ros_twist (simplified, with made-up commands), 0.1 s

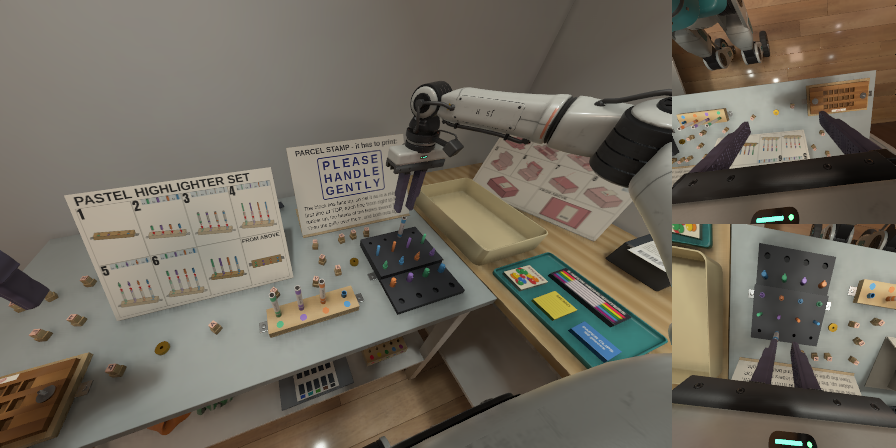R 550 -362 939, -1 1 -100, 2 100 1, 26. L 380 315 1093, 0 0 -100, 0 100 0, 128. Base. Head -19 42. Camera 149 -27 1312, 70 -24 -67, -33 -95 0

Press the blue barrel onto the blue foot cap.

right_twist: {linear: {x: 0.013, y: -0.033, z: -0.147}, angular: {x: 0.00, y: 0.00, z: 0.00}}
right_gripper: {position: 0.026}
left_twist: {linear: {x: 0.000, y: 0.000, z: 0.000}, angular: {x: 0.00, y: 0.00, z: 0.00}}
left_gripper: {position: 0.128}
cmd_vel: {linear: {x: 0.000, y: 0.000}, angular: {z: 0.00}}
head: {pan: 0.00, tilt: 0.00}
